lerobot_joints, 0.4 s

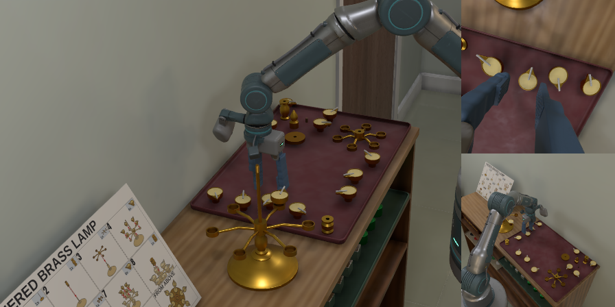R joints -1 41 87 0 52 114, 650 12 924, 1 0 -100, 92 -39 1, 51. Torso joints 165. Base. Camera 515 1593 1961, 11 -85 -51, -99 -9 -6
{"j1.pos": -1.2, "j2.pos": 40.6, "j3.pos": 87.1, "j4.pos": -0.2, "j5.pos": 51.7, "j6.pos": 113.9, "grip.pos": 56, "t1.pos": 164.6, "forward.pos": 0.0, "left.pos": 0.0, "turn_left.pos": 0.0}

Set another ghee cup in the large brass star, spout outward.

{"j1.pos": -0.9, "j2.pos": 43.2, "j3.pos": 87.2, "j4.pos": 0.4, "j5.pos": 49.3, "j6.pos": 113.3, "grip.pos": 56, "t1.pos": 164.6, "forward.pos": 0.1, "left.pos": 0.2, "turn_left.pos": 0.0}
